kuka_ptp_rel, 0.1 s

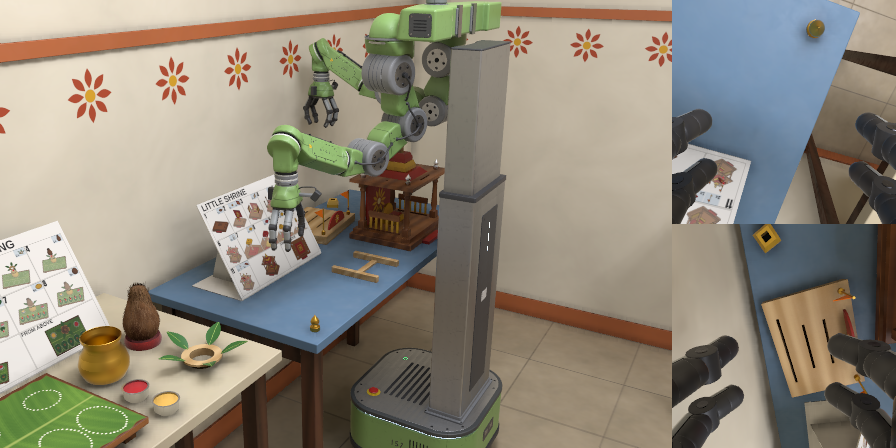R joints 0 6 88 25 107 163 -67, 552 -198 368, 2 0 -100, -99 11 -2, 57, tips 19 -37 147, 18 36 147, -18 36 147, -18 -37 147. L joints 75 -26 78 61 61 -149 -88, 181 562 234, 0 0 -100, -27 96 0, 92, tips 19 54 147, 18 -54 147, -18 -54 146, -18 54 147. Torso joints 759. Base. Camera -803 1960 895, 48 -81 -34, -86 -51 0

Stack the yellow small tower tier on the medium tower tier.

R: PTP_REL {A1 0.00, A2 0.08, A3 -0.10, A4 0.00, A5 0.01, A6 -0.02, A7 0.02}
R: GRIP(57.3)
L: PTP_REL {A1 -0.05, A2 0.03, A3 -0.01, A4 -0.02, A5 -0.02, A6 0.01, A7 0.03}
L: GRIP(92.2)
SET_base({forward -0.3, left 0.0, turn_left 0.00})
